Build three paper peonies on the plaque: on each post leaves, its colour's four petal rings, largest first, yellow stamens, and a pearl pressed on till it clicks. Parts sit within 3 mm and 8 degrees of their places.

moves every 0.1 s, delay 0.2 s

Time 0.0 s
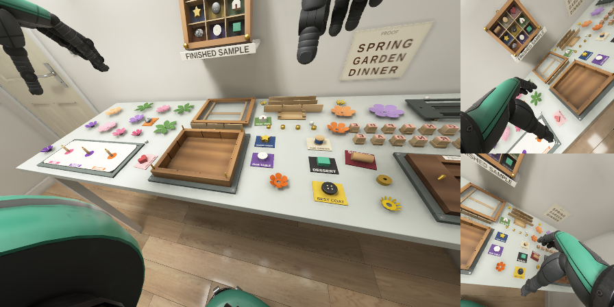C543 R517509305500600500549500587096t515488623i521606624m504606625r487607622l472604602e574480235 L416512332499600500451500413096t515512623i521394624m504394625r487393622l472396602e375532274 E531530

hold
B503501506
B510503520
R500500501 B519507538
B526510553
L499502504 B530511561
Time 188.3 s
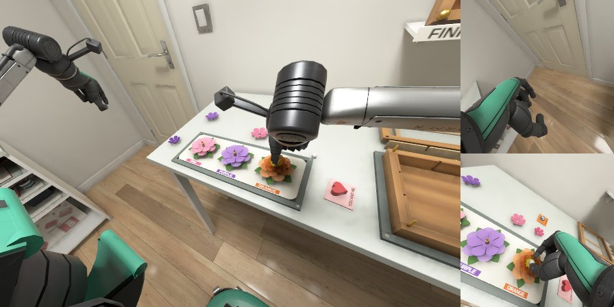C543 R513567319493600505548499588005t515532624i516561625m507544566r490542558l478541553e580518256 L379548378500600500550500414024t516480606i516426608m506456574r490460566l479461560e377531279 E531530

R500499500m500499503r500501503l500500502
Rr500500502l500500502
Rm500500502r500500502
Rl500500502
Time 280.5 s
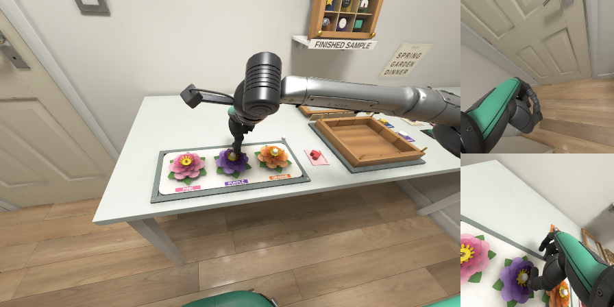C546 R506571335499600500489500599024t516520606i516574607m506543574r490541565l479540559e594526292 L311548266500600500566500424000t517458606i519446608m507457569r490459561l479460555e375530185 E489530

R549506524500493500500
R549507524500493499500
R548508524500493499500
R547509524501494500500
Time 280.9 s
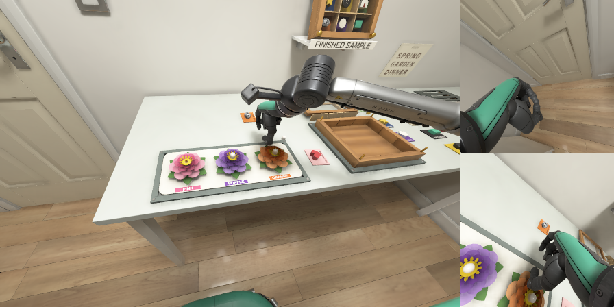C546 R527573345500600500479500598024t516520606i516574607m506543574r490540566l478539560e608530280 L311548266500600500566500424000t517458606i519446608m507457569r490459561l479460555e375530185 E489530

R545510523501494500500
R536508518500495500500
R524506512500496500500
R513503506
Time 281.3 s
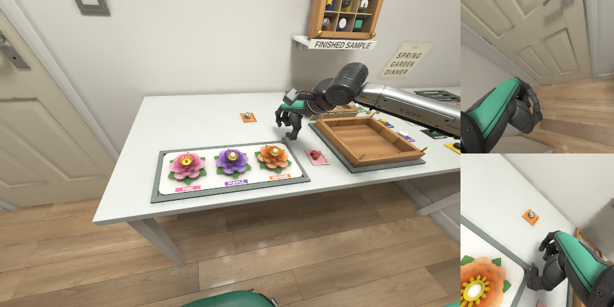C546 R545577355500600500470500596024t516520606i516574607m506543574r490540566l478539560e614532272 L311548266500600500566500425000t517458606i519446608m507457569r490459561l479460555e375530185 E489530

R506501503
hold
hold
hold
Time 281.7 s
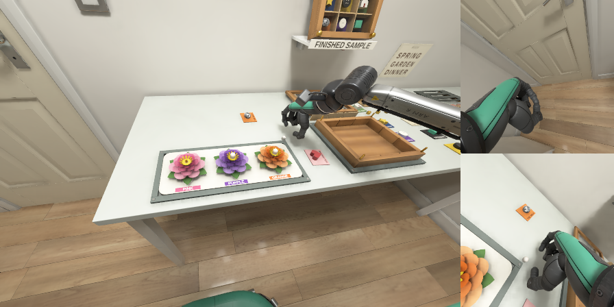C546 R549578357500600500469500595024t516520606i516574607m506543574r490540566l478539560e615532271 L311548266500600500566500425000t517458606i519446608m507457569r490459561l479460555e375530185 E489530

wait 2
R497501499t501505500i501495500
R494503498
R493506498i501495500e498497503
R494507499500500499500t500503500i500496500
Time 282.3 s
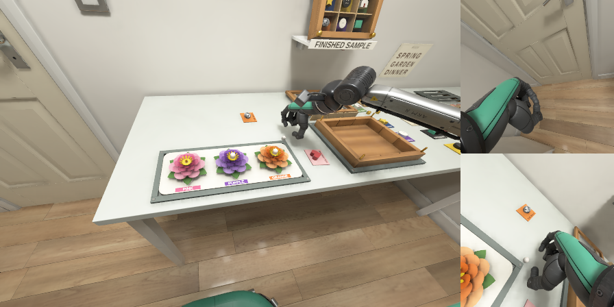C546 R547579357500600500469500595019t517523606i517570607m506543574r490540566l478539560e614532271 L311548266500600500566500425000t517458606i519446608m507457569r490459561l479460555e375530185 E489530

R497509499
R499512499t500502500
R500511500t500502500i500499500
R500509500t500500499i500498499m500500499l500500499
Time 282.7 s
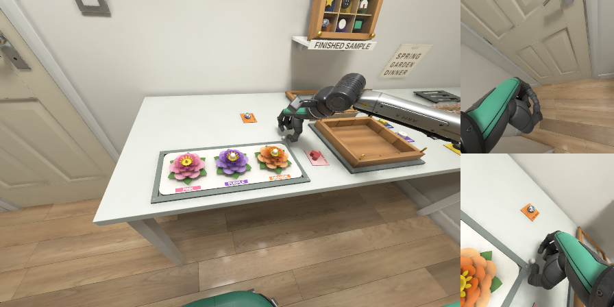C546 R546583356501600500469500595014t517526606i517566608m506543574r490540566l478539560e614532272 L311549266500600500566500425000t517458606i519446608m507457569r490459561l479460555e375530185 E489530

Rt501500500i500499500m500500501l501500500
Ri500499500m500501500
Rt500502500i500498500m500500498r500500498l500500498
Rt500501500i500500501m500500501r500500501l500500501
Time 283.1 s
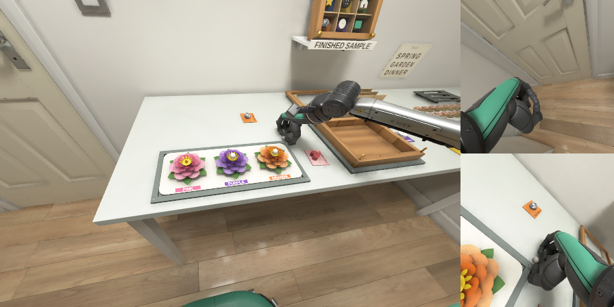C546 R546585356501600500469500595012t517527606i517566607m506543574r490540566l479539560e614533272 L311549266500600500566500425000t517458606i519446608m507457569r490459561l479460555e375530185 E489530

Rt500502500i500498500m500500501r500500501l500500501
R501500500t500505500i500495500l500500501
R501500501i501495500
Ri501495500
Rt500502500i501495500
Rt500502500i500495500
